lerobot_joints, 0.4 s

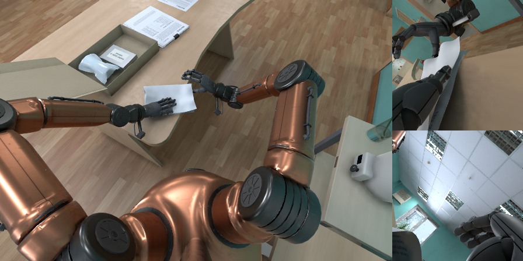R joints 37 73 15 86 -98 -78 13, 543 -117 802, 49 80 -34, 18 29 94, 66, tips 12 0 104, 17 79 106, 4 79 105, -10 79 102. L joints 28 61 28 112 -56 -7 -27, 466 25 721, 10 -19 -98, -44 88 -21, 25, tips 46 -87 62, 22 -121 81, 3 -130 84, -15 -122 82. Torso joints 32. Camera 40 -16 1401, 43 -12 -90, -26 -97 0
{"right_j1.pos": 37.3, "right_j2.pos": 73.0, "right_j3.pos": 14.6, "right_j4.pos": 85.6, "right_j5.pos": -98.3, "right_j6.pos": -78.2, "right_j7.pos": 12.8, "right_grip.pos": 82, "right_thumb_x.pos": 12.3, "right_thumb_y.pos": 0.0, "right_thumb_z.pos": 104.1, "right_index_x.pos": 17.3, "right_index_y.pos": 78.8, "right_index_z.pos": 105.7, "right_middle_x.pos": 3.5, "right_middle_y.pos": 78.9, "right_middle_z.pos": 105.4, "right_ring_x.pos": -10.4, "right_ring_y.pos": 79.1, "right_ring_z.pos": 102.0, "left_j1.pos": 28.0, "left_j2.pos": 61.3, "left_j3.pos": 27.6, "left_j4.pos": 111.8, "left_j5.pos": -56.4, "left_j6.pos": -6.5, "left_j7.pos": -27.4, "left_grip.pos": 32, "left_thumb_x.pos": 46.2, "left_thumb_y.pos": -87.3, "left_thumb_z.pos": 62.2, "left_index_x.pos": 22.0, "left_index_y.pos": -120.6, "left_index_z.pos": 81.5, "left_middle_x.pos": 3.3, "left_middle_y.pos": -130.1, "left_middle_z.pos": 84.2, "left_ring_x.pos": -15.3, "left_ring_y.pos": -121.6, "left_ring_z.pos": 81.7, "t1.pos": 32.4}

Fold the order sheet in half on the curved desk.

{"right_j1.pos": 36.7, "right_j2.pos": 73.9, "right_j3.pos": 14.7, "right_j4.pos": 83.5, "right_j5.pos": -98.2, "right_j6.pos": -78.0, "right_j7.pos": 14.0, "right_grip.pos": 82, "right_thumb_x.pos": 12.5, "right_thumb_y.pos": 0.5, "right_thumb_z.pos": 104.0, "right_index_x.pos": 17.9, "right_index_y.pos": 79.2, "right_index_z.pos": 105.4, "right_middle_x.pos": 3.5, "right_middle_y.pos": 78.4, "right_middle_z.pos": 105.4, "right_ring_x.pos": -10.4, "right_ring_y.pos": 78.6, "right_ring_z.pos": 101.9, "left_j1.pos": 7.1, "left_j2.pos": 56.4, "left_j3.pos": 6.0, "left_j4.pos": 120.0, "left_j5.pos": -33.0, "left_j6.pos": -28.7, "left_j7.pos": -27.3, "left_grip.pos": 12, "left_thumb_x.pos": 46.1, "left_thumb_y.pos": -87.4, "left_thumb_z.pos": 62.2, "left_index_x.pos": 22.5, "left_index_y.pos": -118.6, "left_index_z.pos": 83.0, "left_middle_x.pos": 3.8, "left_middle_y.pos": -121.2, "left_middle_z.pos": 93.0, "left_ring_x.pos": -14.7, "left_ring_y.pos": -120.4, "left_ring_z.pos": 83.8, "t1.pos": 33.4}
